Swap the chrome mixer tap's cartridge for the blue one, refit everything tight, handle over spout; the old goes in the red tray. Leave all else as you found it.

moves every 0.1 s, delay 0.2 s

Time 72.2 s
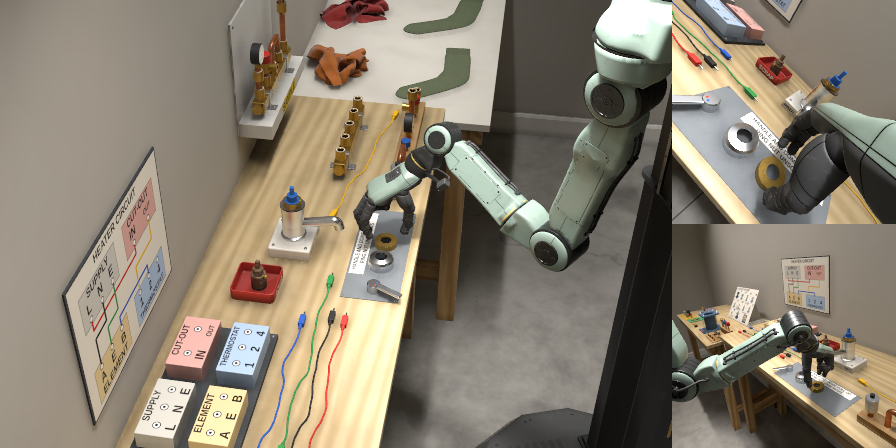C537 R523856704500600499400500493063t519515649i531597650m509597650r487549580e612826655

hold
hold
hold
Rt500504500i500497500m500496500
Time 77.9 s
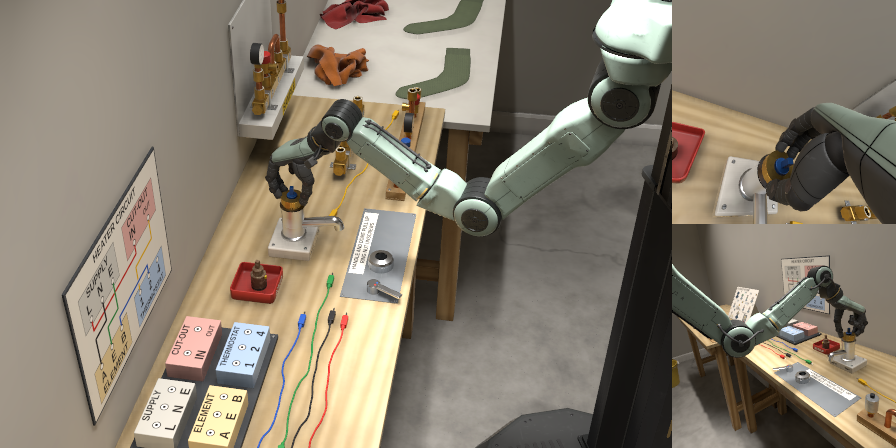C537 R469829706499600500418499557042t519525649i531586650m508587650r487551567e570808664

R490502507t501511498i499494499m500494499r500501500
R490502507500500500500t500501500i500502500m500502500r500499500
R490501506r500499500
R485502500500499500500t501506500i501505501m500505501
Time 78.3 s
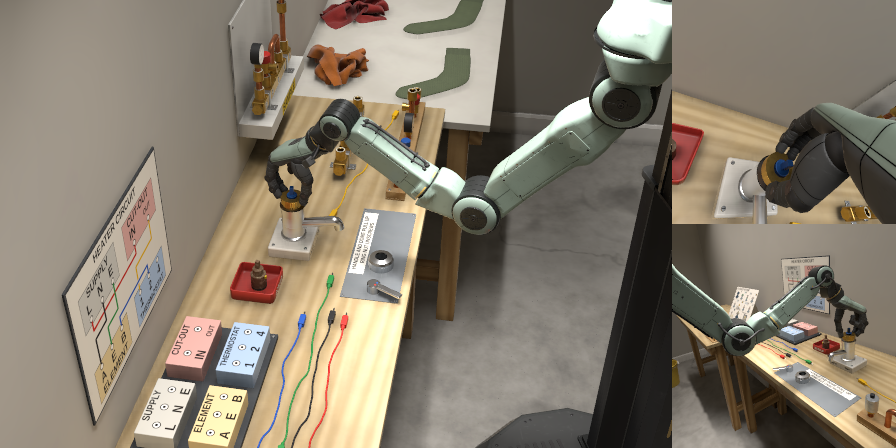C537 R468829707500600500418500557045t519518649i530582649m508583649r487552567e568806665

R479502495500498501500t501509499i501503500m500503500
R476500498501498501500t502511499i500504500m500504500
R477501505501498501500t499510499i500507500m500507500r500499504
R482501515501497501500t497507499i499510500m500509500r500499506
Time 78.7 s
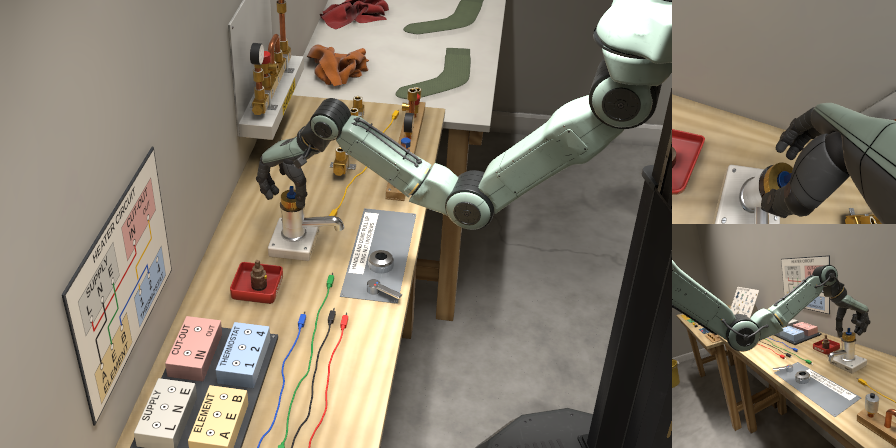C537 R463829706500600499417501556059t520509649i531587650m508588650r487551567e565804665

R489500522t495502499i500511500m500510500r500498509
R498499525500497501500t491498500i500509500m500509500r500499507
R507500524t488495500i500504500m500504500r500499506
R515500520501497500500t485490500
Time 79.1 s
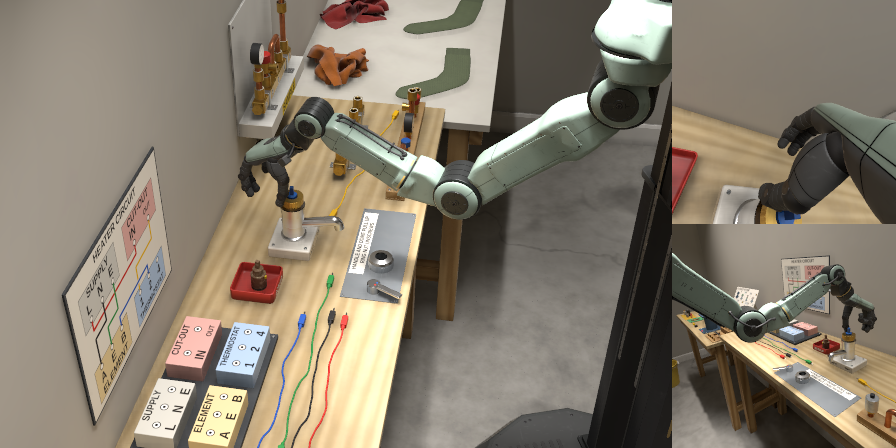C537 R454829710500600500415500553061t529519648i531599650m508599650r487549575e559797669

R521501512500496500500t485485500
R522501501500496500500t490480500
R519501491500497500500t497480500
R511501483500497500500t502485500
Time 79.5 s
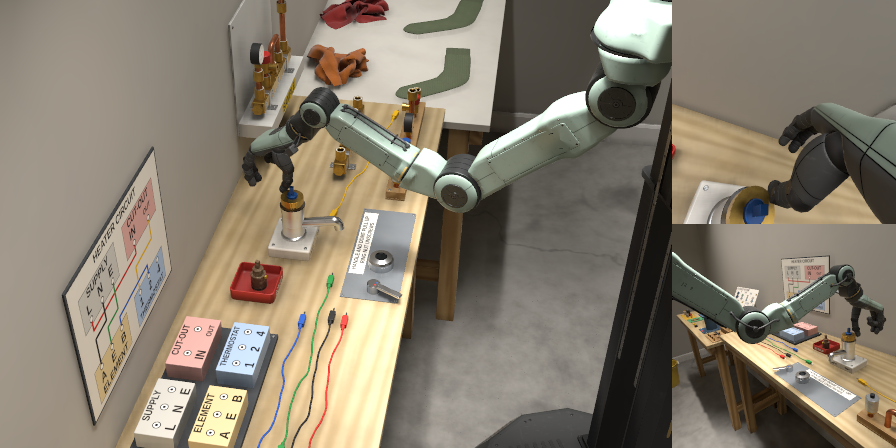C537 R460829718500600500413500550063t512519648i531602650m508602650r487548579e563800672

R503501479500497500500t506491500
R496500478500498499500t508497501
R490500479500498499500t510502501
R483500485500498500500t511506501
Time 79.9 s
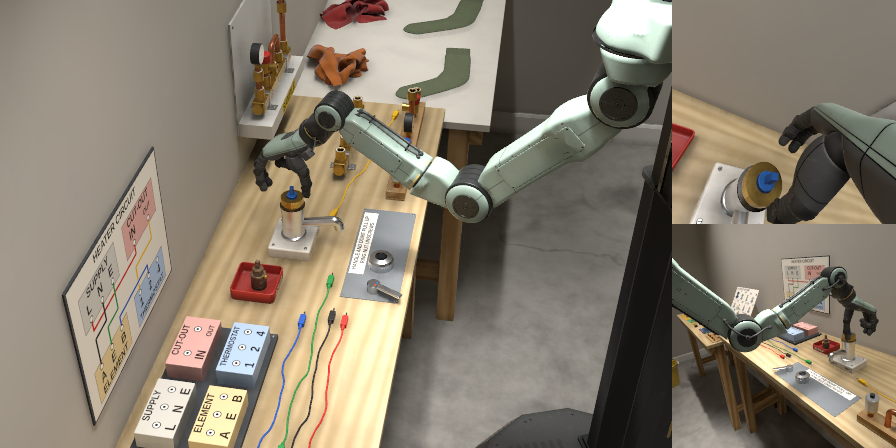C537 R464829711499600500411499546082t509500647i531602650m508602650r487548579e566804668

R479500492500498501500t509510501
R479499502500498501500t505513501
R484500511500498500500t501513500
R491499518500497500500t497513500
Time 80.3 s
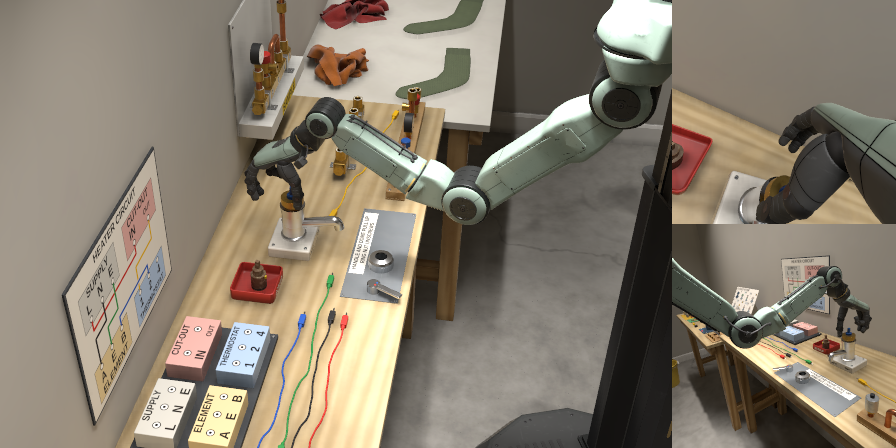C537 R458830705500600500410500543083t522500648i531602650m508602650r487548579e563801667

R499499522500497501500t494509500
R507499524500497501500t491507500
R514500522500497500500t488498500
R520501514500497500500t485490500
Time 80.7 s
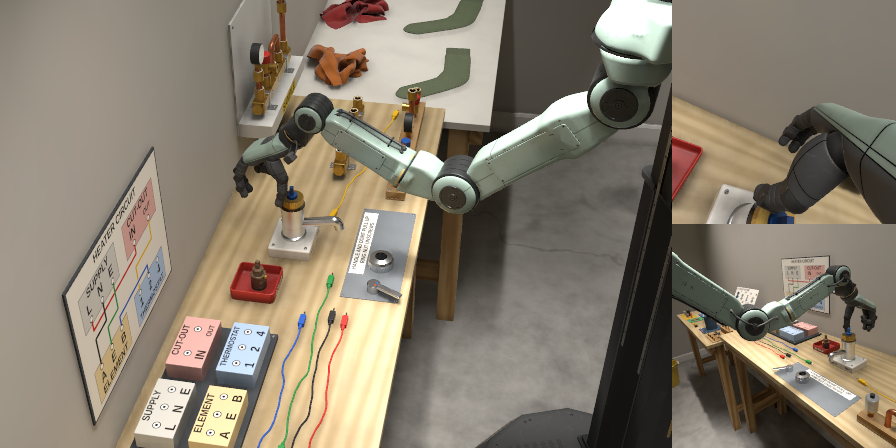C537 R453829710500600500409500540066t533517648i531602650m508602650r487548579e559797670

R522501504500496500500t486484501
R519502491t491480501
R513502482500497500500t498482500
R505502477500497499500t504486500
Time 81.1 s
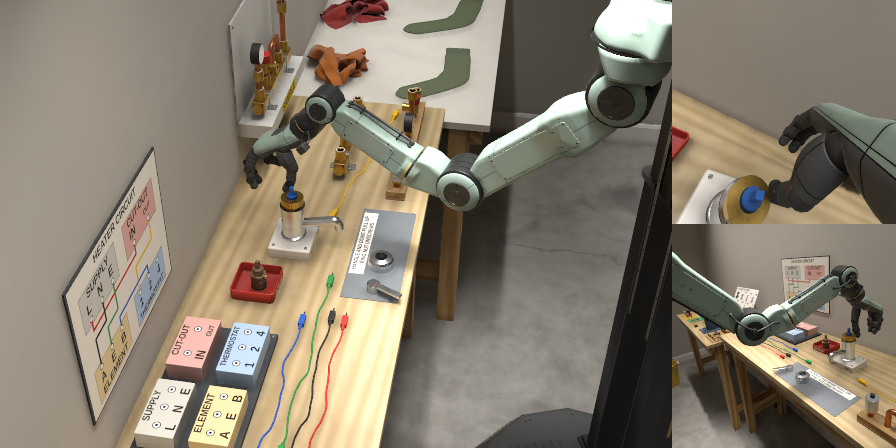C537 R461829717499600500407499537063t513519648i531602650m508602650r487548579e564801673

R497501475500497499500t508491501
R490500478500498500500t512498501
R484499482500498501500t513504502
R480499491500498501500t511510501
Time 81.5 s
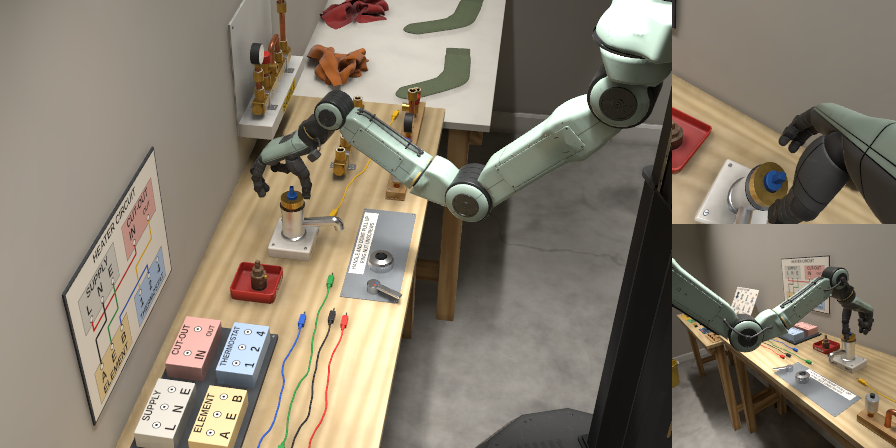C537 R463830707500600500405500532084t509498647i531602650m508602650r487548579e565803669

R479500501500498500500t506513501
R484500510500498500500t502514501
R489499517500497501500t497514500
R497499522500497501500t493510500
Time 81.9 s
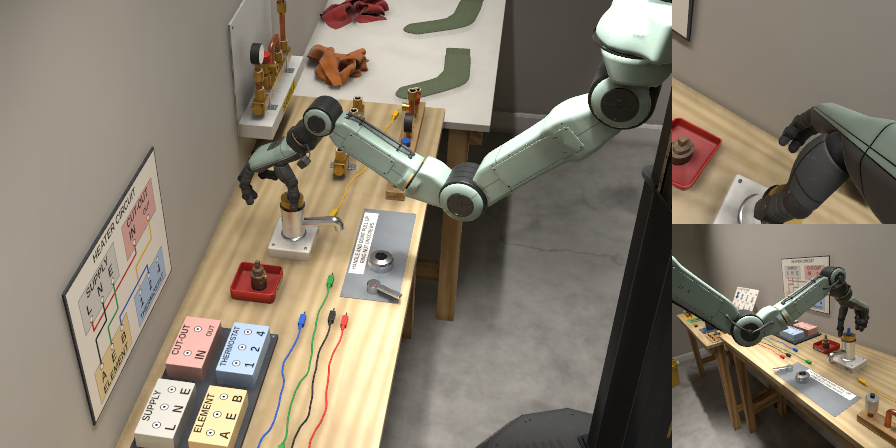C537 R455830704500600500404500529080t527503648i531602650m508602650r487548579e560798669

R505499525t491507500
R513500523501497500500t488498500
R519501516500496500500t486490500
R523501505500496500500t486483500
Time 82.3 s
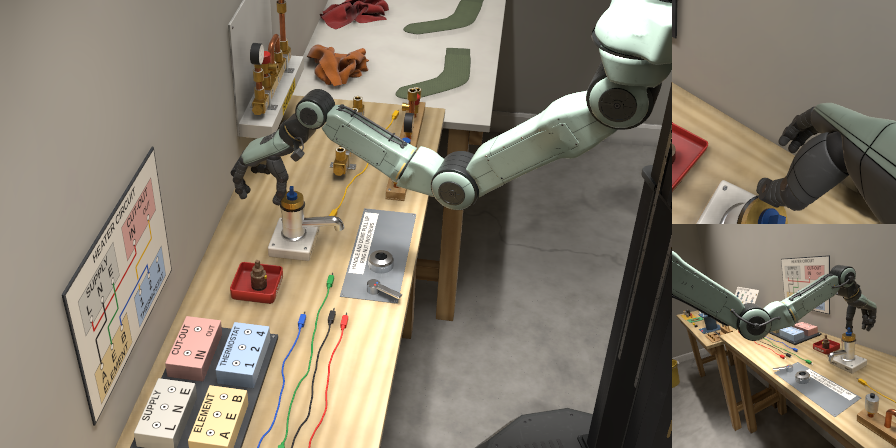C537 R453830712499600500404500527057t529526648i531602650m508602650r487548579e560796674

R523501493500496500500t491479501
R518501483500497500500t498481500
R511501476500498499500t503486500
R501501473500498499500t506493500
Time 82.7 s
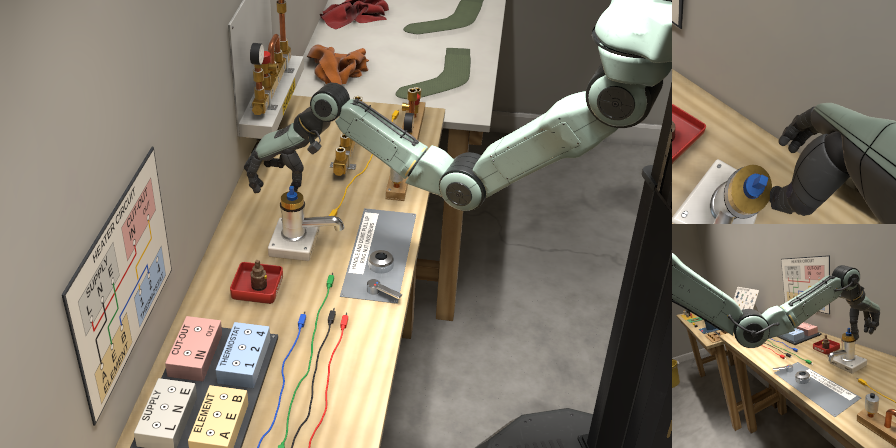C537 R462830714499600500402499522070t511512648i531602650m508602650r487548579e566802673

R492501475500497500500t507498501
R483500483t506502501
R477499491500498500500t505505501
R476499500499497500500t503509501
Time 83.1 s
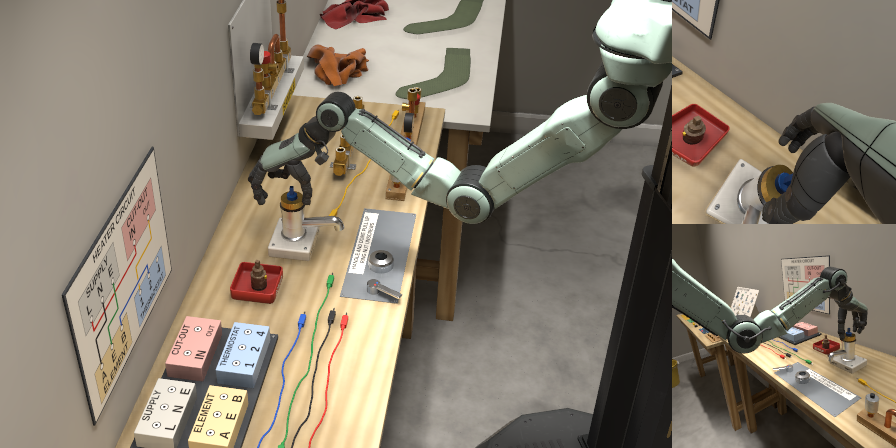C537 R462830703499600500402499518082t516500648i531602650m508602650r487548579e565803669

R478500511500497500500t501511501
R485500520500498500500t497512500
R494500526500498501500t493509500
R505500528500497501500t490505499
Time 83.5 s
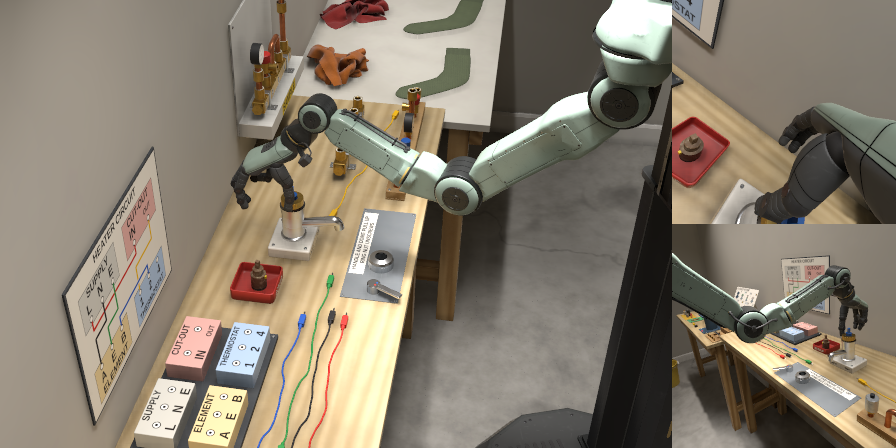C537 R452830703500600500401500515076t527507649i531602650m508602650r487548579e558795672

R515501525500497501500t489499500
R522501515500497500500t491493500
R526501504500497500500t495490500
R525501493500497500500t499489500
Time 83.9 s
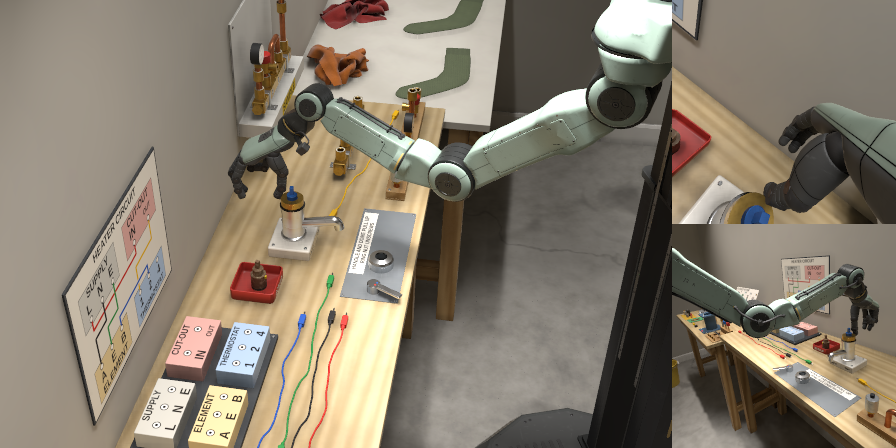C537 R454830713500600500401500512062t518521648i531602650m508602650r487548579e560795677

R521502484500497500500t503489500
R512501476500497500500t506491500
R503501472500498499500t508495501
R492500474500498499500t508500501
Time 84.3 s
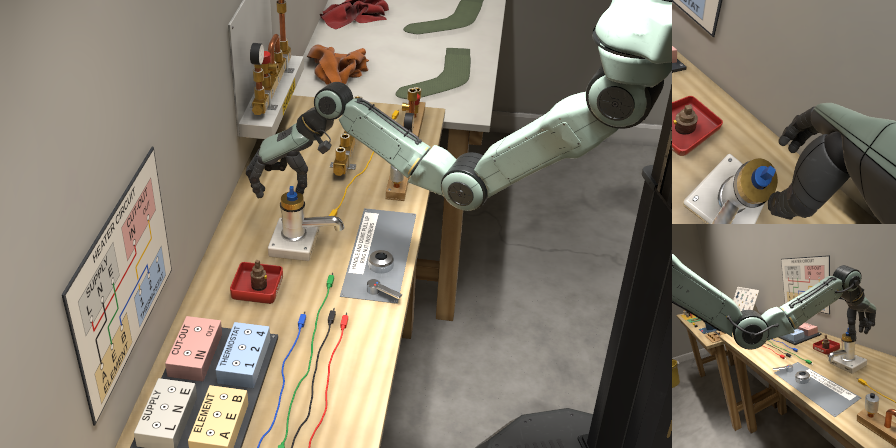C537 R464830710499600500400499507074t512508648i531602650m508602650r487548579e566802673

R483500479500498500500t508504501
R477500489500498500500t505507501
R475500500500498500500t502509501
R478500510499498500500t499510500
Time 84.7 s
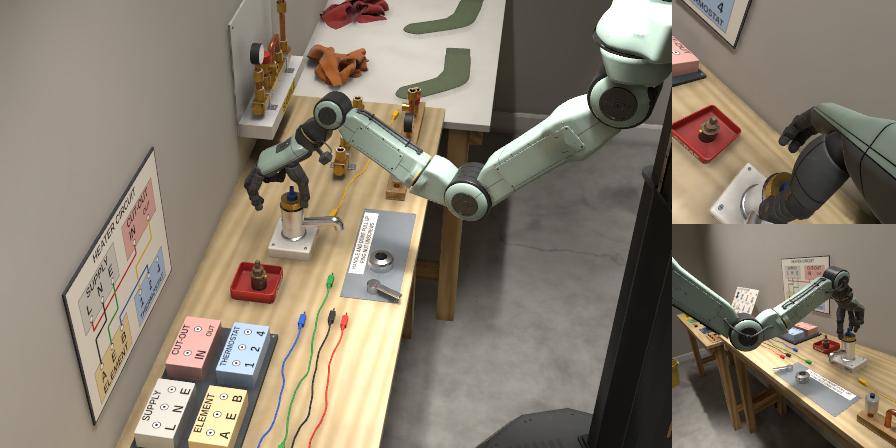C537 R459830700500600500400500504080t522503648i531602650m508602650r487548579e563800670

R484500518500497500500t496509500
R494500525500497501500t493506500
R503500527500497501500t490502500
R514501524500497501500t490497499
